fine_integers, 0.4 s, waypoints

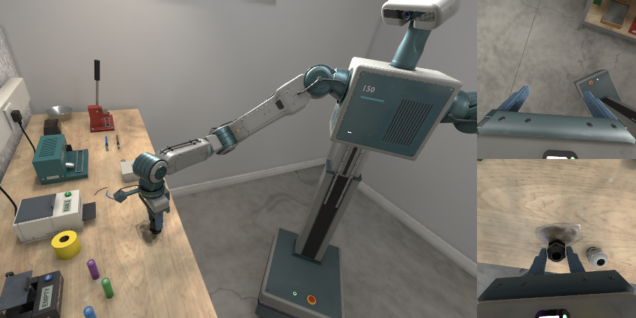R 547 -614 45, 0 0 -100, -50 -87 0, 38. L 422 387 265, 25 -8 -97, -50 -86 -6, 110. Camera 989 -265 644, -82 -20 -53, -31 94 12
54706,-61392,4483,30315,-8127,-24,3832,42151,38668,26500,29964,-8202,4143,11000

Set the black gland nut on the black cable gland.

54688,-61417,3478,30206,-8524,-40,2429,42131,38653,26512,29964,-8202,4159,11000
